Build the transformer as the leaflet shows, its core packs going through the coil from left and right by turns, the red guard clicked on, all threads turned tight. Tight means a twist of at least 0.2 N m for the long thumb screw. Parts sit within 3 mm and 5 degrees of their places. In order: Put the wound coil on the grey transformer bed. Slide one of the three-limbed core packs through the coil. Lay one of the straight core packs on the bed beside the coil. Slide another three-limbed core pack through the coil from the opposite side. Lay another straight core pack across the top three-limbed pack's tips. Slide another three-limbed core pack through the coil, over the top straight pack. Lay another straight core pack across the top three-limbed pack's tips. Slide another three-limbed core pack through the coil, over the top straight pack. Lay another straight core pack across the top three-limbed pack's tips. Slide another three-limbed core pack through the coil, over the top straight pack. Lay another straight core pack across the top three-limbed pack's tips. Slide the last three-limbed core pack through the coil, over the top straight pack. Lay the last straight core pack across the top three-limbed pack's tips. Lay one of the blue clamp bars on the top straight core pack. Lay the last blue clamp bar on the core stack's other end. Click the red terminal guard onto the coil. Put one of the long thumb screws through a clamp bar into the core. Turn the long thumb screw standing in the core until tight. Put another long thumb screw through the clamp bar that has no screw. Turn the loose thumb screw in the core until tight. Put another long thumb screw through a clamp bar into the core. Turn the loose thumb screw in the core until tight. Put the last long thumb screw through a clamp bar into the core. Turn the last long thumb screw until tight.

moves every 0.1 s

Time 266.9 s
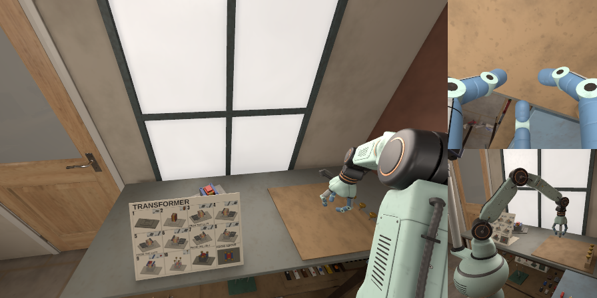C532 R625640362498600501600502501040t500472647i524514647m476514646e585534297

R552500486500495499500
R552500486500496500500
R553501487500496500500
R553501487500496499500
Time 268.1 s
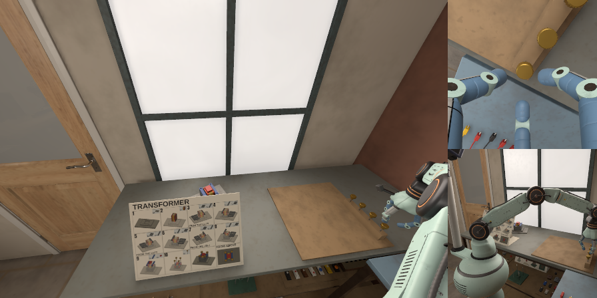C532 R679646348498600501599502516040t500472647i524514647m476514646e615558296

hold
hold
hold
R500507500
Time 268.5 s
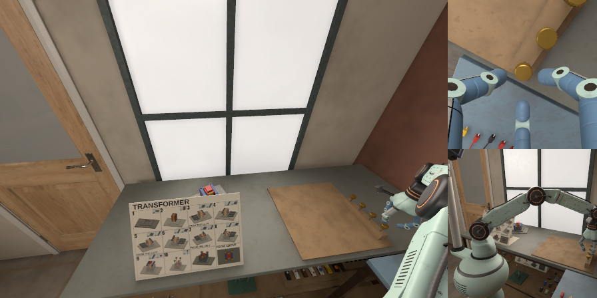C532 R680648349499600501599501516040t500472647i524514647m476514646e616558296

R501515501
R501519501
R501518501500501500500
R500514500
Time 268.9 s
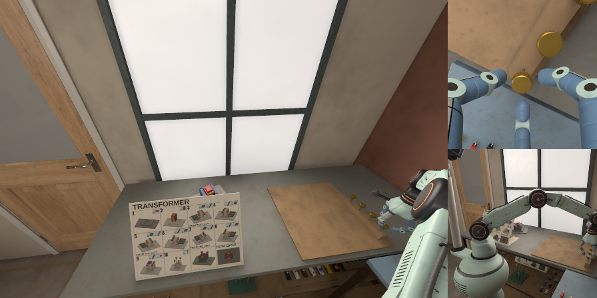C532 R680656349499600500599501515040t500472647i524514647m476514646e617562297

R500509500
R500505500
R500503500
hold
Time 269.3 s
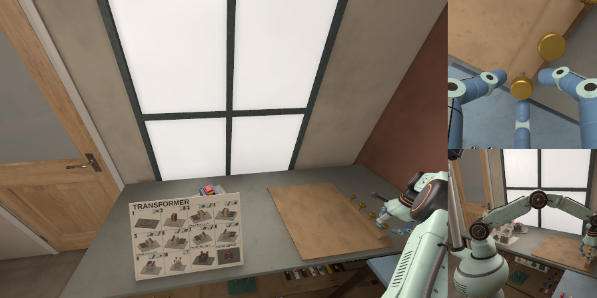C532 R680658349499600501599501515040t500472647i524514647m476514646e618563297

hold
Rt500505500i496497500m503498500
hold
Rt500505500i495497500m504498500
Rt500505500i495498500m504498500
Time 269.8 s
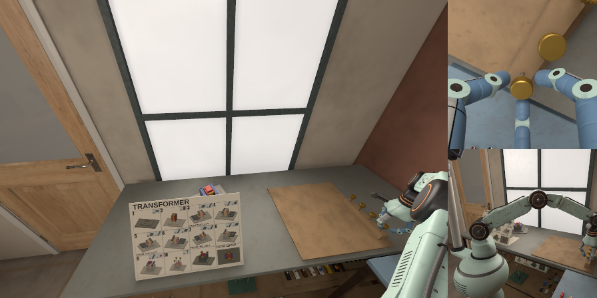C532 R680658349499600501599501515032t500477647i521512647m479512646e618563297

Rt500505500i495498500m504498500
Rt500505500i495497500m504498500
Rt500505500i495497500m504498500
Rt500503500i498498500m504498500
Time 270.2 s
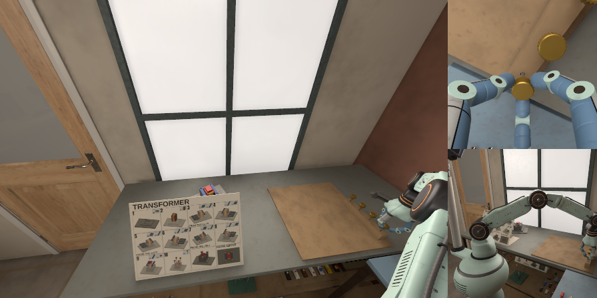C532 R680657349499600501599501515022t500482647i516510647m482510647e618563297

Rt500506497i492495496m507496497
Rt500512493i484491490m515491491
Rt500517490i478487485m521487486
Rt500516491i479488486m520488487
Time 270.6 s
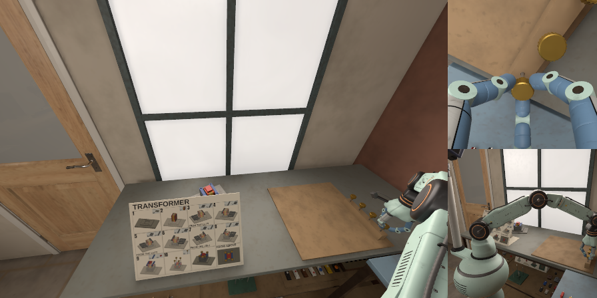C532 R680658349499600501599501515019t500483646i515509646m484510646e618563297

Rt500516492i480488487
R500498500
R500496500i480489488
R500493500
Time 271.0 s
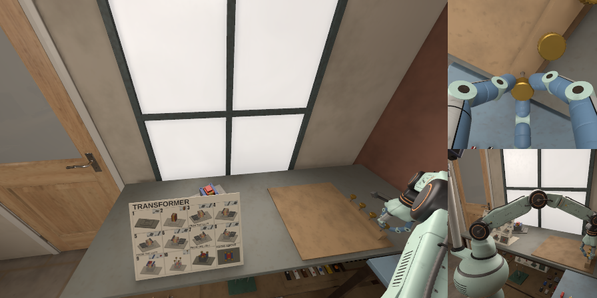C532 R680657349499600501599501515019t500483646i515508646m484510646e617563297

R500490500
R500487500
R500485500
R500483500
